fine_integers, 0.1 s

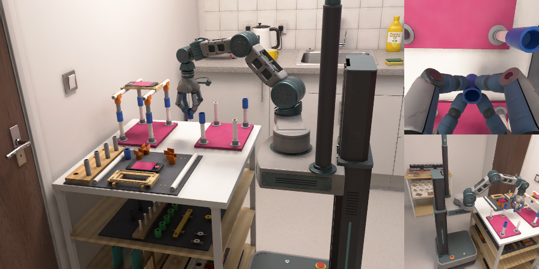R 550 -278 951, 0 0 -100, 70 71 1, 21, tips 0 -19 155, 20 0 155, 0 21 155, -20 0 155. Base. Camera -64 1465 1578, 28 -88 -38, -96 -29 -6
55040,-27763,95062,11889,29066,90,2125,0,-1897,15522,2012,0,15503,0,2128,15550,-2018,0,15526,0,0,0

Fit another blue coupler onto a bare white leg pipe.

52796,-32428,97065,11903,29079,48,656,0,-103,14455,-619,0,13838,0,-663,13856,758,0,13799,3,0,3
